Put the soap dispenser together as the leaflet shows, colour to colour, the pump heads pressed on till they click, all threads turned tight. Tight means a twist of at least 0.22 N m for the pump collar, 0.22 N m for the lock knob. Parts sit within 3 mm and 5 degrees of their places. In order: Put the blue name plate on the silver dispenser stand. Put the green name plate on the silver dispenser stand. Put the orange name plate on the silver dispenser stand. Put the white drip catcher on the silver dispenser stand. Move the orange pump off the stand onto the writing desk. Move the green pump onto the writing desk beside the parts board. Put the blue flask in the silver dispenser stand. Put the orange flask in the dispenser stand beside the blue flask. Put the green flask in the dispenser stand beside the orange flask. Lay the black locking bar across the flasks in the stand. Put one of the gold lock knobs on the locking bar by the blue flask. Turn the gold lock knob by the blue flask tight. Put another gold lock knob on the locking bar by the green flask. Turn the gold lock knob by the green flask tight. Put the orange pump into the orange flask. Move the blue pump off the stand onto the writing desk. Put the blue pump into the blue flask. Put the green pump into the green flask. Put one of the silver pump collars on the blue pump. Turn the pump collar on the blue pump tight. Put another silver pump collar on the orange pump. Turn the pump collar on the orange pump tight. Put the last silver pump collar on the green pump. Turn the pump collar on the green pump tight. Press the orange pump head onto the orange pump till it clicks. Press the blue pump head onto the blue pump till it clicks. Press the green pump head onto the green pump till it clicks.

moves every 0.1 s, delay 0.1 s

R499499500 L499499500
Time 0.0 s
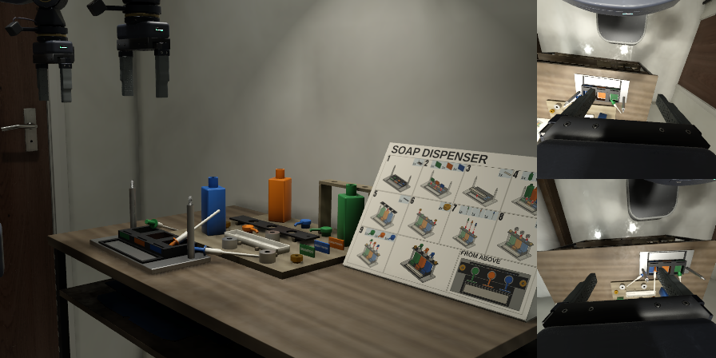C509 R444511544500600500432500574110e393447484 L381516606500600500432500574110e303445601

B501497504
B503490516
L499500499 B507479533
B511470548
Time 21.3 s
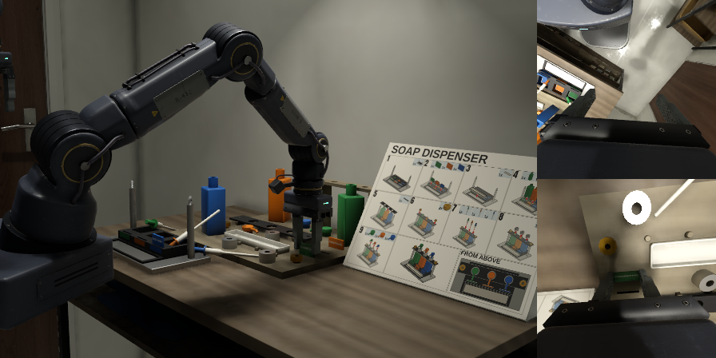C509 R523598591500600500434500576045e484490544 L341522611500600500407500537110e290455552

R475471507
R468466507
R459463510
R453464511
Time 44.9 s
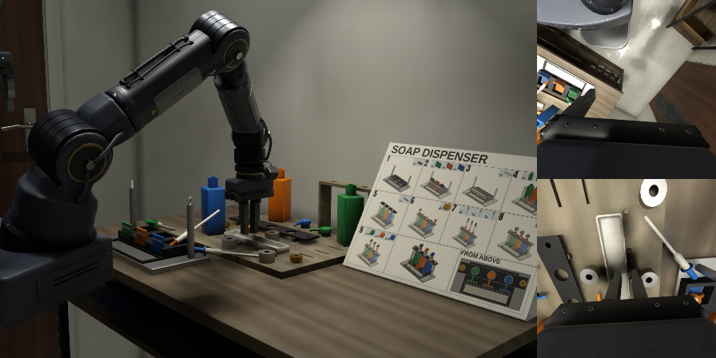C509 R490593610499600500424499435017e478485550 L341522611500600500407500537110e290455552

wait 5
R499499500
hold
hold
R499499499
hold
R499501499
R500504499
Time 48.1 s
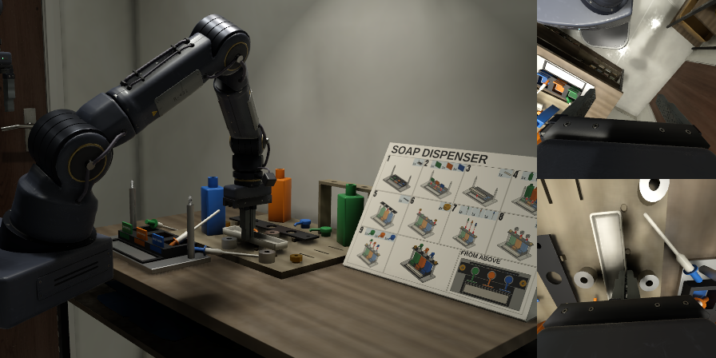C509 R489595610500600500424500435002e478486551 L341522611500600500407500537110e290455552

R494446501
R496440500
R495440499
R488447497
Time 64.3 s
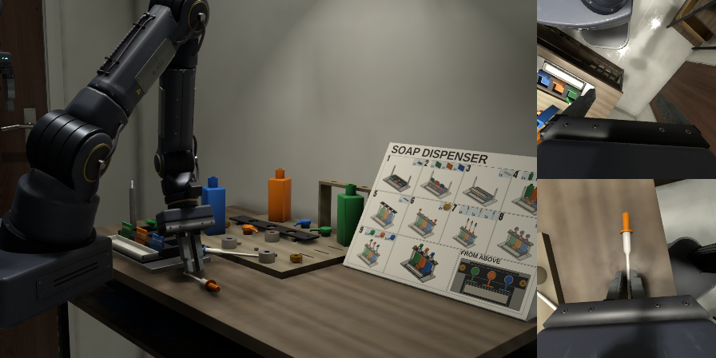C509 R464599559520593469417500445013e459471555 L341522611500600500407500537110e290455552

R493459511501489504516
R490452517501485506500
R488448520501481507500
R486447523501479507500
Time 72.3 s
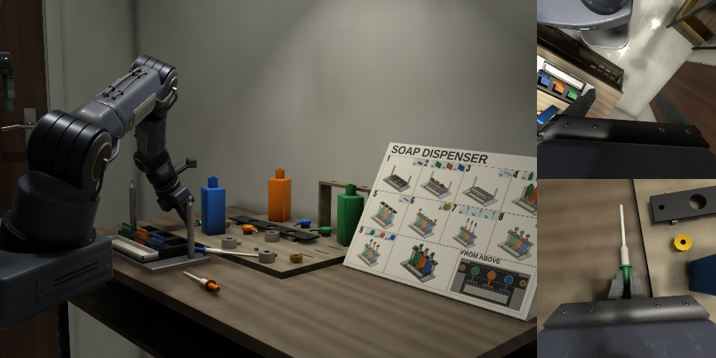C509 R450603668541586531561500421010e439504589 L341522611500600500407500537110e290455552

hold
hold
hold
hold
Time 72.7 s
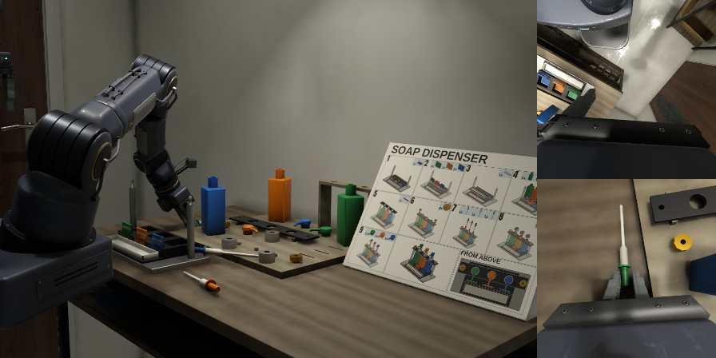C509 R450603668541586531561500421020e439504589 L341522611500600500407500537110e290455552

hold
hold
R500498499
R500495499
R500491499
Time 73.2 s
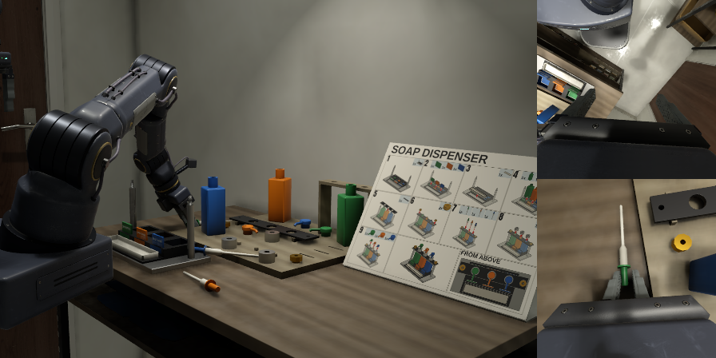C509 R450603668541586531561500421020e439504589 L341522611500600500407500537110e290455552

R500484498500501501500
R501476497500503502500
R503465495502506504500
R504456493503510507538
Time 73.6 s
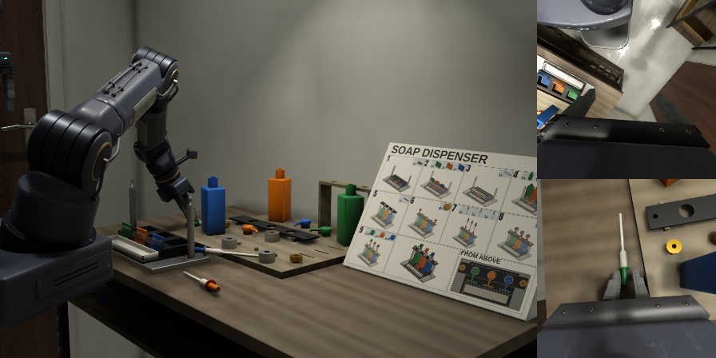C509 R450595667540586530559501419020e440500588 L341522611500600500407500537110e290455552

R506447490503515509500
R508445487504519511500e516473478
R509448485504523513500
R510456483504527515500
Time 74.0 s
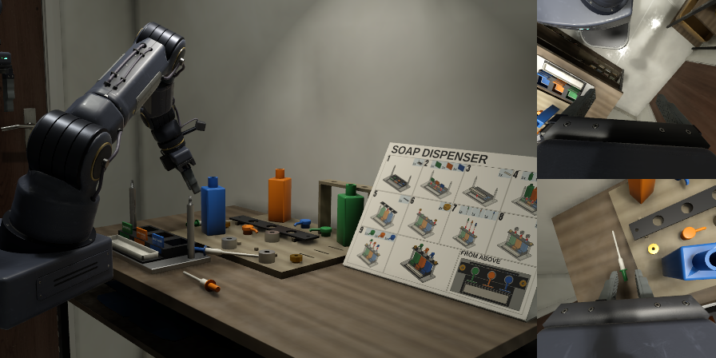C509 R453574663535590527538513408037e445488580 L341522611500600500407500537110e290455552

R511469482504531516500
R512481480504535517500
R513491477502539517500
R514497476501541517500
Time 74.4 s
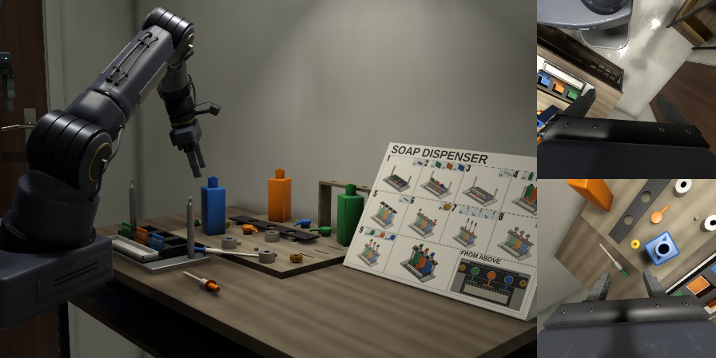C509 R457563656524595519490521403058e450481572 L341522611500600500407500537110e290455552

R514499476499542516500
R514498476498542514500
R513499477497541513500
R512501479497537511500
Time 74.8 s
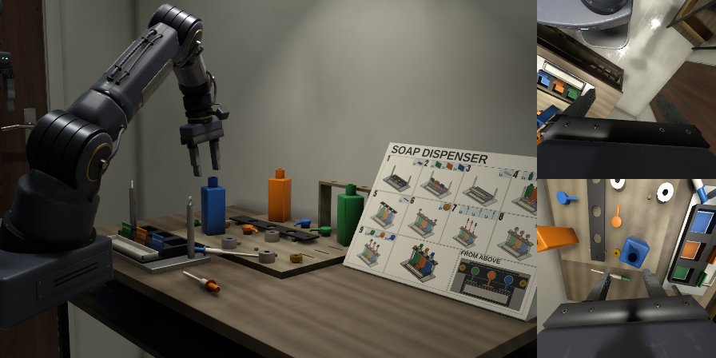C509 R463563646510599507433512427058e455480568 L341522611500600500407500537110e290455552

R510504484496529508500
R506506489497519505500
R503509493498511503500
R501508496
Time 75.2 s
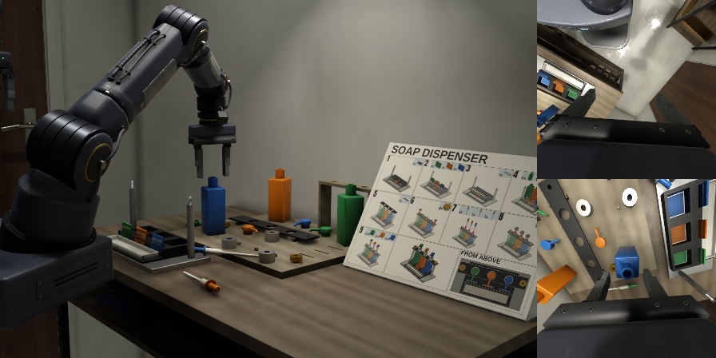C509 R467565641501600501410501456058e458481566 L341522611500600500407500537110e290455552

hold
R500501499500500500500
hold
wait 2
R499503499
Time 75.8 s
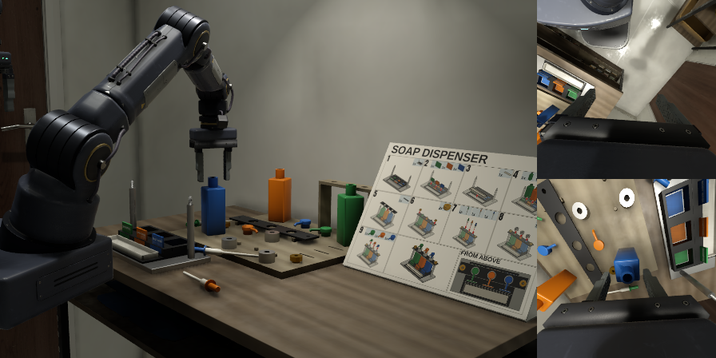C509 R467567640500600500409500458058e458481567 L341522611500600500407500537110e290455552

R499508499
R499515499
R499519500
R499521500
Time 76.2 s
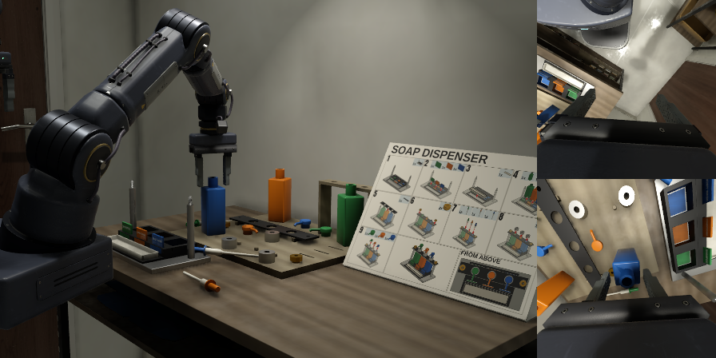C509 R467571640500600500409500458058e459482567 L341522611500600500407500537110e290455552

R500520499
R500516499
R500510499
hold
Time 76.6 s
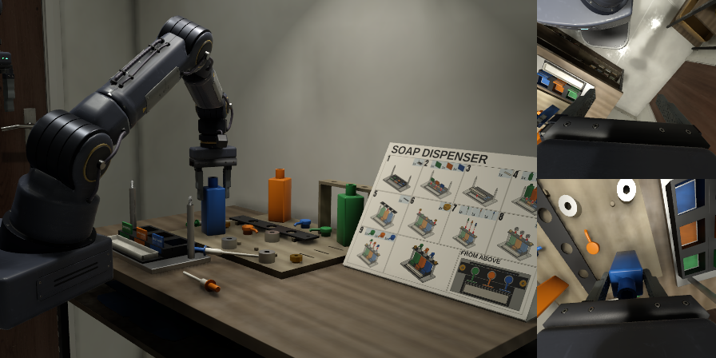C509 R466579641500600500409500458058e459486570 L341522611500600500407500537110e290455552

R500501499
hold
R499499499500500500487
hold
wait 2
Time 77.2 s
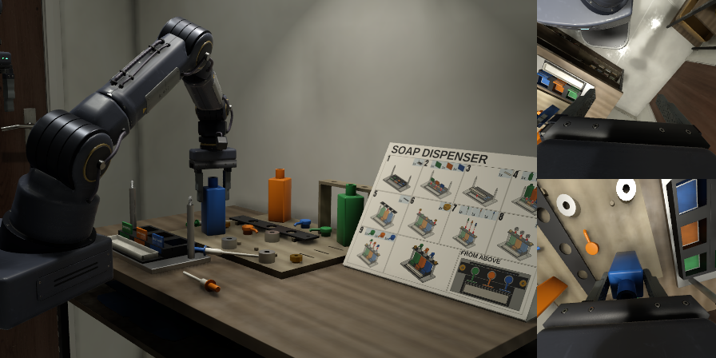C509 R466579640500600500409500458058e459486570 L341522611500600500407500537110e290455552

hold
hold
R500499499500500500495
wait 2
R500497499500501500500
R499493497500502500500
R496488490500508500500
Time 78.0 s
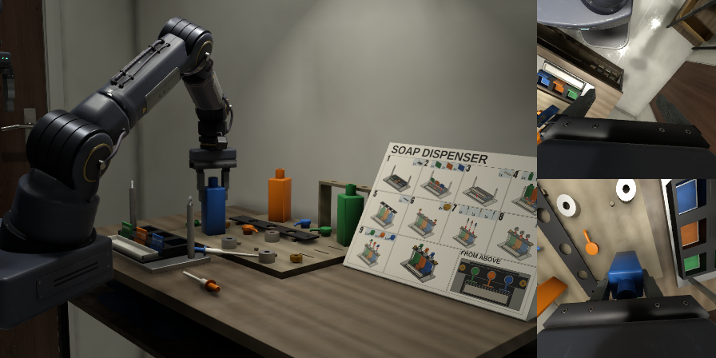C509 R466579640500600500409500458050e459486570 L341522611500600500407500537110e290455552

R492484481500516500500
R488482470500525500500
R484482462500533500500
R481486455500540500500
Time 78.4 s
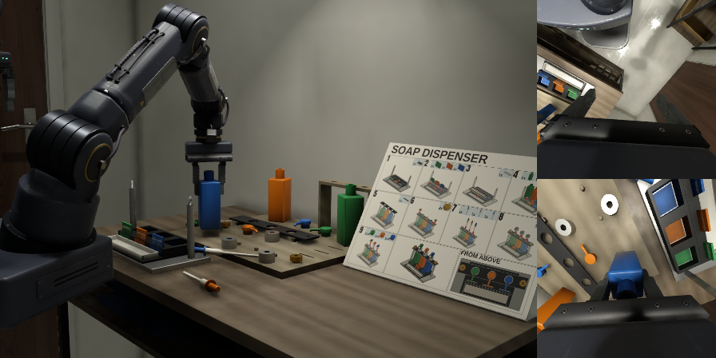C509 R464574633500600500402500479050e457478564 L341522611500600500407500537110e290455552

R480489451500543500500
R480491449500545500500
R481492451499543501500
R482494457499538501500
